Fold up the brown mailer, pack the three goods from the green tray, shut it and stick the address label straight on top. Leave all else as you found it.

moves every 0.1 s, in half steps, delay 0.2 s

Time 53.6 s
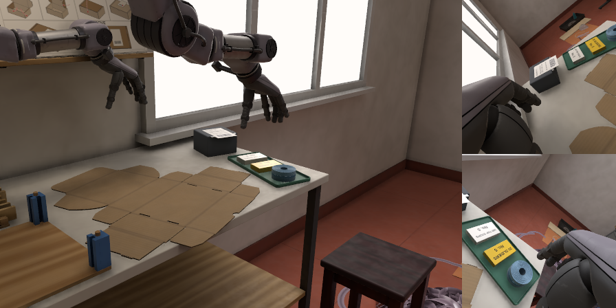C517 R522567537501600499568500573096t515488623i526605624m505606625r484606622l460602603e473503445 L426562565500600500432500426096t515512623i526395624m505394625r484394622l460398603e363512482

hold
Lt507496501i500497499m500499500
Lt537474501i501491496m500491499r500496499
Lt557443487i503475486m500478495r499486495l499495497
Lt549419467i504468477m500462483r497472485l498490493
Lt509413453i503471476m500465479r497470480l496483486
Lt485440465i502485486l496484484
Li500497496r499491492l498493493
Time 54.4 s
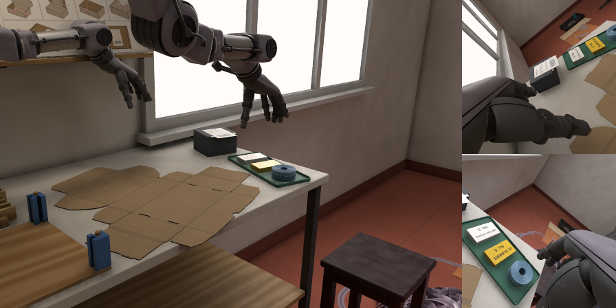C517 R522567537501600499568500573096t515488623i526605624m505606625r484606622l460602603e473503445 L426562565500600500432500426064t580443602i529367608m505361615r482372612l459391598e363512482

Lt488492497i499504505m500501500
Lt495506506i497527521m500522515r501511509l500499498
Lt492521512i494559528m500575517r505550521l505523513
Lt483535511i492579519m500599481r508590499l513563508
Lt471543501i494564504m500576454r507584459l516577476
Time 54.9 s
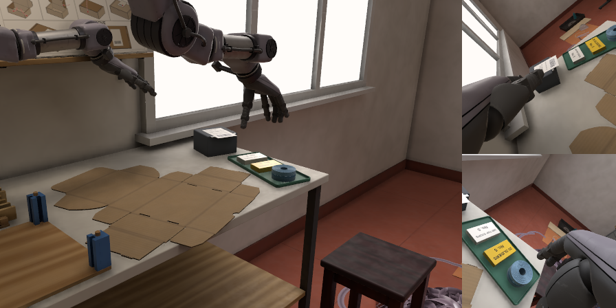C517 R522567537501600499568500573096t515488623i526605624m505606625r484606622l460602603e473503445 L426562565500600500432500426019t558403580i528375614m505364615r481366607l457382590e363512482

Lt471537493i497536496m500531457r503547450l510551458
Lt482521494i499513497l503517467
Lt490509495i500503499m500501495
Lt496502497r500500495l500500495
Rm500498500 Lr500500496l500500496
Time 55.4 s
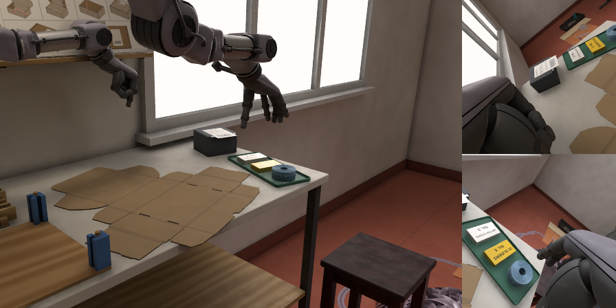C517 R522567537501600499568500573096t515488623i526605624m505606625r484606622l460602603e473503445 L426562565500600500432500426000t523454583i521451625m505457575r489460570l473462563e363512482

Rm500481499r501490501l500498501 Lt499501499
Rm500456485r504458494l505476507
Rm500445462r505437467l511447495
Ri500499500m500460457r503450447l512440467
Rm500483470r501479458l507463454
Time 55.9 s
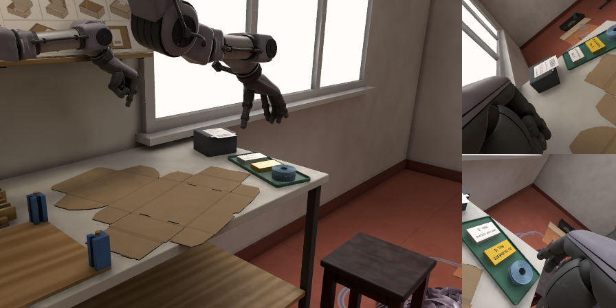C517 R522567537501600499568500573085t515488623i526605624m505571617r487576620l464586609e473503445 L426562565500600500432500426000t521455581i520453625m505457575r489460566l473462559e363512482

Rr500497480l501491467
Ri500501500m500499494r500499494l499502485
Ri500499501m500500495r500500495l500501494
R513490505508500493500t500503501i499492501 L506500499498502500500
R534472514516500483500t500507501i499488501r500501498 L515500497498506500500
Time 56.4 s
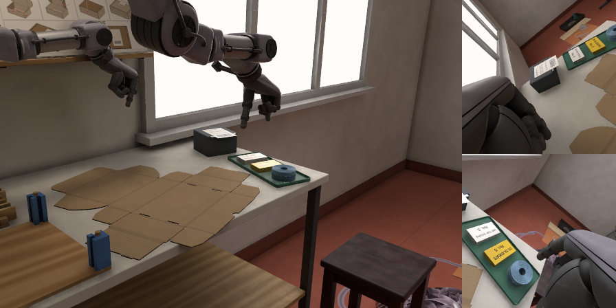C517 R522567537501600499568500573071t515488623i526605624m505543577r489539569l473538562e473503445 L426562565500600500432500426000t521456581i520453625m505457575r489460566l473462559e363512482

R545462518521500478500t500510501i499488500 L521500496496508501500
R547456518526500477500t500511500i499490495 L521500496496508501500
R543454518526500477500t500510498i499490491 L521500498496510501500
R542450515524500476500t500510493i499491487 L521502496496510501500
R540448513524500475500t500510489i500496493 L523498497496510499500
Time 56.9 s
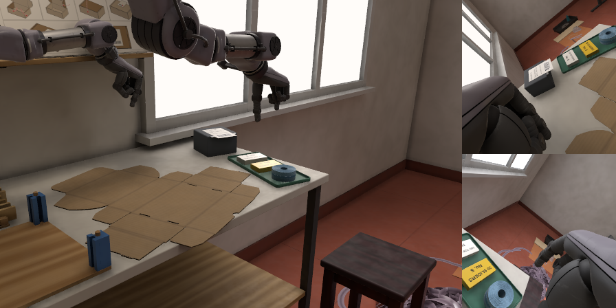C517 R532558542517597517566476571050t515500624i524587623m505543574r489540566l473537560e474505442 L431562564499600497428498431000t521456581i520453625m505457575r489460566l473462559e367513484

R537444510524500475500t500510486i500496493 L524498495496510499500
R531444507524498476500t500507498i500496499l500500499 L523498497496510499500
R531440507524498475500t501513501i499486494m500500497r500500498l500500498 L523498497496510499500
R528440504524498476500t500501497i500499499m500501500r500501500l500500499 L524496495496510499500
R524440503524498476500t501506494i500496497m500500499r500500499 L524496495496512499500
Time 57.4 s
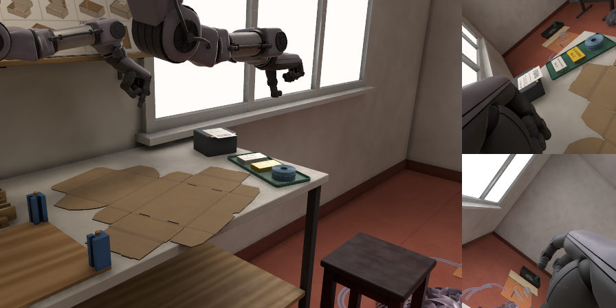C517 R544540546540583540555444562026t516518614i523574611m505543573r489540566l473537559e475506439 L438562563499600493421495439000t521456581i520453625m505457575r489460566l473462559e373514486

R520438500524498475500t500495495i501507501m500500502r500500501l500500501 L524496495496512499500
R515436499524496475500 L523494497496510499500
R513434495524496475500t499495500 L524494495496512499500
R512432492522496474500 L526494493496512499500
R506432491522496476500 L524494493496512499500
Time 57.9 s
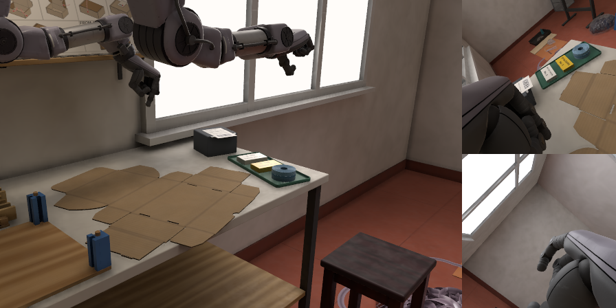C517 R549524547554563556540423549028t516517608i524577609m505543574r489540566l473537559e476507435 L443560562499599490415494447000t521456581i520453625m505457575r489460566l473462559e378514489

R502434490522496476500 L524492495498512498500
R499432487522494474500 L524490495498512498500
R495434485522494474500 L524492493497512497500
R492434482522494474500 L526490493497514497500
R489436483522494474500 L524490493497514497500
